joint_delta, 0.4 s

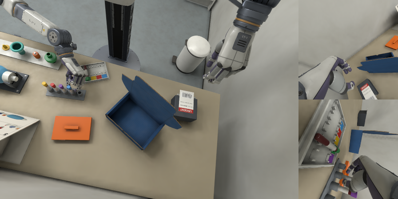R joints 29 40 -66 119 -3 -44 -14, 507 -58 853, 81 -12 -58, 15 99 0, 9, tips 15 29 124, 15 64 126, 6 44 74, -10 40 66, -21 39 60. L joints 11 106 14 111 99 -73 25, 460 424 1214, 0 0 -100, -100 0 0, 30, tips 15 -24 124, 24 -69 125, 7 -70 125, -10 -40 66, -21 -39 60. Torso joints 712. Camera 745 222 1612, -34 10 -93, -20 96 18

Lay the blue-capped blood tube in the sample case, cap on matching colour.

R507498500484508512497498t500502500i500498500m500500499r500500500l500500500 Lt500500499i500501500m500500500r500500500l500500499
